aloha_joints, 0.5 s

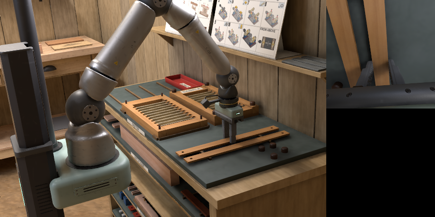R joints -2 36 -4 110 4 35 -5, 528 -15 40, 0 0 -100, 0 100 0, 31. Torso joints 480. Base. Camera -213 -1183 640, 37 87 -33, 91 -41 -8
[-0.027, 0.620, -0.070, 1.918, 0.068, 0.604, -0.085, 0.28, 0.480, 0.000, 0.000, 0.000]

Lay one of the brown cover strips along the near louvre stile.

[-0.069, 0.497, -0.092, 1.919, 0.062, 0.726, -0.014, 0.01, 0.480, 0.000, 0.000, 0.000]
